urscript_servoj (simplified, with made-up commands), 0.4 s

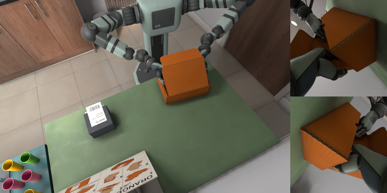R joints 119 50 43 126 -21 38 -160, 565 -111 87, 97 -10 -23, 13 98 11, 0, tips 14 33 104, 21 43 104, 4 45 103, -10 54 101. L joints 119 48 46 127 -18 39 -158, 561 92 98, 97 8 -23, -11 99 -12, 19, tips 13 -24 104, 18 -54 105, 3 -55 105, -10 -58 102. Torso joints 518. Base. Camera 1057 -263 821, -51 4 -86, 22 97 -9
right: servoj([2.0820, 0.8653, 0.7432, 2.2075, -0.3629, 0.6610, -2.7891])
right: rq_move(255)
right: set_thumb([0.014, 0.033, 0.104])
right: set_index([0.021, 0.043, 0.104])
right: set_middle([0.004, 0.045, 0.103])
right: set_ring([-0.010, 0.054, 0.101])
left: servoj([2.0792, 0.8384, 0.7962, 2.2141, -0.3223, 0.6793, -2.7539])
left: rq_move(196)
left: set_thumb([0.013, -0.024, 0.104])
left: set_index([0.018, -0.054, 0.105])
left: set_middle([0.003, -0.055, 0.105])
left: set_ring([-0.010, -0.058, 0.102])
set_torso([0.518])
set_base([0.000, 0.000, 0.0000])

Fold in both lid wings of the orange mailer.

right: servoj([2.0822, 0.8622, 0.7434, 2.2058, -0.3589, 0.6611, -2.7852])
right: set_thumb([0.017, 0.048, 0.098])
right: set_index([0.017, 0.031, 0.098])
right: set_ring([-0.010, 0.053, 0.101])
left: servoj([2.3044, 0.9510, 0.7325, 2.3612, -0.0692, 0.4889, -2.6384])
left: rq_move(161)
left: set_thumb([0.013, -0.018, 0.104])
left: set_index([0.018, -0.060, 0.105])
left: set_middle([0.003, -0.060, 0.105])
left: set_ring([-0.011, -0.061, 0.102])
set_base([0.000, 0.000, -0.0001])
